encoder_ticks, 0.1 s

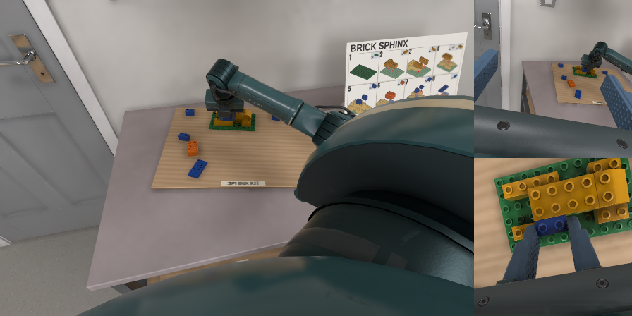R joints 39 49 -31 87 -146 90 63, 547 -450 56, 31 -33 -89, -74 -67 -1, 31. L joints 31 40 42 142 -75 88 7, 309 242 435, 65 -76 -7, -76 -65 -5, 110. Torso joints 365. Base. Head -44 47. Camera 86 -55 493, 50 -48 -73, -69 -72 0
2495,2605,1696,3036,386,3073,2765,31,2398,2505,2531,3661,1192,3046,2123,110,365,0,0,2048,1551,2578

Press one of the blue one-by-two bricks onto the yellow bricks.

2492,2599,1690,3020,386,3066,2760,21,2399,2507,2524,3661,1188,3043,2124,110,365,0,0,2048,1552,2578
